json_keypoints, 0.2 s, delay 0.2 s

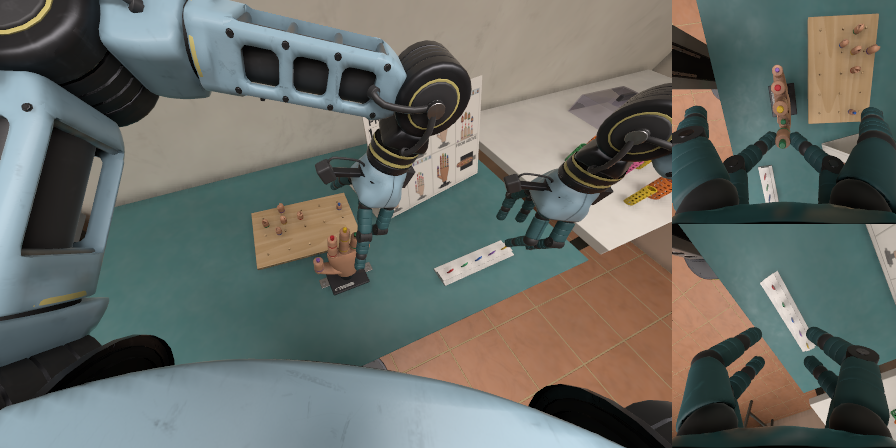R 390 -319 201, 0 0 -100, 100 -4 0, 45, tips 19 -31 131, 19 31 131, -19 31 131, -19 -31 131. L 345 -4 243, -9 24 -97, 94 33 0, 112, tips 19 84 122, 19 -84 122, -19 -15 131, -19 13 131. Base. Camera 123 5 567, 55 6 -83, 10 -99 0
{"right": {"points": [389.6, -318.6, 320.9, 357.2, -317.3, 200.8, 422.6, -320.1, 201.0], "thumb": [18.7, -30.5, 130.7], "index": [18.6, 31.1, 131.0], "middle": [-18.6, 31.1, 131.2], "ring": [-18.6, -30.8, 131.1]}, "left": {"points": [355.7, -33.5, 358.7, 407.6, 17.3, 242.7, 283.2, -25.9, 242.9], "thumb": [18.6, 84.0, 121.8], "index": [18.6, -83.7, 121.8], "middle": [-18.6, -14.8, 131.3], "ring": [-18.6, 13.1, 130.8]}, "base": [0.0, 0.0, 0.000]}

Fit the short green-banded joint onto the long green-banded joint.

{"right": {"points": [390.0, -318.7, 320.8, 357.6, -317.3, 200.7, 423.0, -320.1, 200.9], "thumb": [18.7, -31.2, 130.5], "index": [18.6, 31.7, 131.2], "middle": [-18.6, 31.7, 131.2], "ring": [-18.6, -31.2, 131.0]}, "left": {"points": [353.2, -24.2, 352.1, 405.1, 26.5, 236.0, 280.7, -16.7, 236.3], "thumb": [18.6, 84.0, 121.7], "index": [18.6, -83.3, 121.9], "middle": [-18.6, 0.1, 125.5], "ring": [-18.6, -1.9, 123.9]}, "base": [0.0, -0.1, 0.000]}
